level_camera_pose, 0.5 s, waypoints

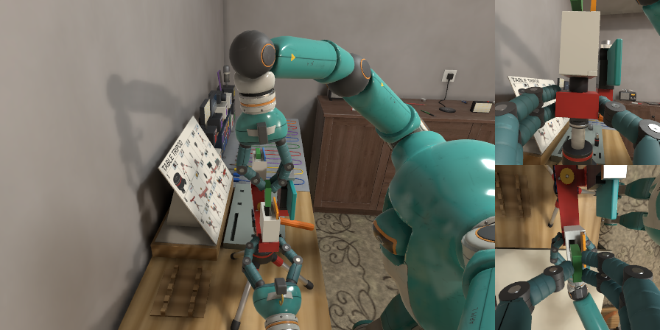R 42 323 536, 14 99 0, 99 -14 5, 4, tips 0 -11 144, 12 11 145, -12 10 146. L 50 471 531, -11 -34 93, 99 0 12, 35, tips 0 27 145, 12 -26 146, -12 -25 146. Base. Camera 747, 1 47 88, 100 -1 0
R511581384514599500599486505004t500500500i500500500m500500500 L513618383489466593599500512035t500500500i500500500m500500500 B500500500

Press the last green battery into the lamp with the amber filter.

R511583384510599501599490507000t500530481i500476487m500473485 L512618383488466593599500512021t500465484i500528489m500529487
